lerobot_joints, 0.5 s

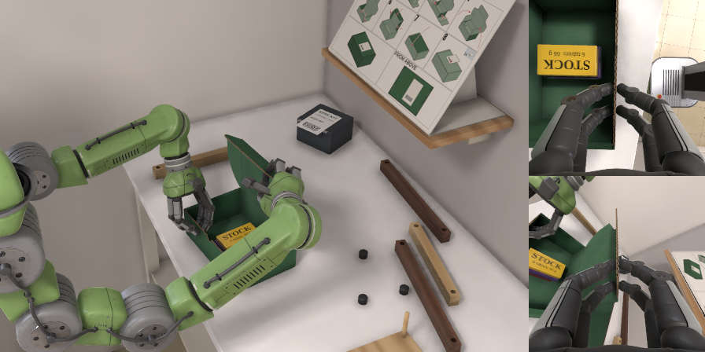R joints 13 12 41 68 103 -106 6, 649 -90 247, 43 86 -28, 55 -1 84, 1, tips 18 -7 146, 18 10 146, -18 9 147, -18 -8 147. L joints -6 -10 91 20 64 -121 50, 529 59 59, 0 -37 -93, -100 2 0, 1, tips 18 6 146, 18 -11 146, -18 -11 146, -18 6 146. Torso joints 692. Base. Camera -34 -1064 1125, 45 67 -59, 83 -56 0
{"right_j1.pos": 13.2, "right_j2.pos": 12.0, "right_j3.pos": 40.8, "right_j4.pos": 68.4, "right_j5.pos": 102.7, "right_j6.pos": -105.5, "right_j7.pos": 6.5, "right_grip.pos": 1, "right_thumb_x.pos": 18.4, "right_thumb_y.pos": -7.3, "right_thumb_z.pos": 146.2, "right_index_x.pos": 18.4, "right_index_y.pos": 9.9, "right_index_z.pos": 146.5, "right_middle_x.pos": -18.4, "right_middle_y.pos": 9.1, "right_middle_z.pos": 146.7, "right_ring_x.pos": -18.4, "right_ring_y.pos": -8.2, "right_ring_z.pos": 146.6, "left_j1.pos": -5.6, "left_j2.pos": -9.8, "left_j3.pos": 90.9, "left_j4.pos": 19.7, "left_j5.pos": 63.7, "left_j6.pos": -121.3, "left_j7.pos": 50.0, "left_grip.pos": 1, "left_thumb_x.pos": 18.4, "left_thumb_y.pos": 6.2, "left_thumb_z.pos": 146.0, "left_index_x.pos": 18.4, "left_index_y.pos": -11.1, "left_index_z.pos": 146.2, "left_middle_x.pos": -18.4, "left_middle_y.pos": -11.1, "left_middle_z.pos": 146.4, "left_ring_x.pos": -18.4, "left_ring_y.pos": 6.1, "left_ring_z.pos": 145.7, "t1.pos": 691.6, "forward.pos": 0.0, "left.pos": 0.0, "turn_left.pos": 0.0}

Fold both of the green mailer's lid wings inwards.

{"right_j1.pos": 13.2, "right_j2.pos": 12.1, "right_j3.pos": 40.8, "right_j4.pos": 68.4, "right_j5.pos": 102.8, "right_j6.pos": -105.5, "right_j7.pos": 6.4, "right_grip.pos": 12, "right_thumb_x.pos": 18.4, "right_thumb_y.pos": -15.6, "right_thumb_z.pos": 146.1, "right_index_x.pos": 18.4, "right_index_y.pos": 15.8, "right_index_z.pos": 146.7, "right_middle_x.pos": -18.4, "right_middle_y.pos": 16.2, "right_middle_z.pos": 146.6, "right_ring_x.pos": -18.4, "right_ring_y.pos": -16.6, "right_ring_z.pos": 146.2, "left_j1.pos": -5.6, "left_j2.pos": -9.8, "left_j3.pos": 90.9, "left_j4.pos": 19.7, "left_j5.pos": 63.7, "left_j6.pos": -121.3, "left_j7.pos": 50.0, "left_grip.pos": 13, "left_thumb_x.pos": 18.4, "left_thumb_y.pos": 15.4, "left_thumb_z.pos": 145.9, "left_index_x.pos": 18.4, "left_index_y.pos": -16.5, "left_index_z.pos": 146.7, "left_middle_x.pos": -18.4, "left_middle_y.pos": -16.4, "left_middle_z.pos": 146.8, "left_ring_x.pos": -18.4, "left_ring_y.pos": 15.6, "left_ring_z.pos": 145.9, "t1.pos": 691.6, "forward.pos": 0.1, "left.pos": 0.1, "turn_left.pos": 0.0}
